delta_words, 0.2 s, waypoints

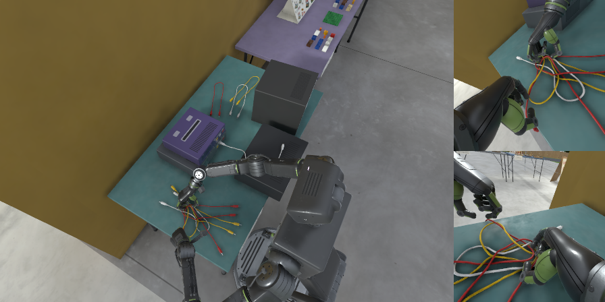R -203 1386 468, 14 88 -45, -96 0 -28, 19, tips 17 23 106, 17 70 106, 6 43 74, -10 41 65, -21 39 59. L -200 1359 311, 13 99 6, 65 -4 -76, 11, tips 18 -29 107, 17 -65 108, 6 -44 74, -10 -40 66, -22 -39 59. Base. Camera 1391, 0 86 51, 100 0 0

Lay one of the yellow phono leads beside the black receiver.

R right 0 close 19t502516495i503486494m500500498r500500498l501500498 L open 1i500500500m500500500r500500500l500500500 B500500500
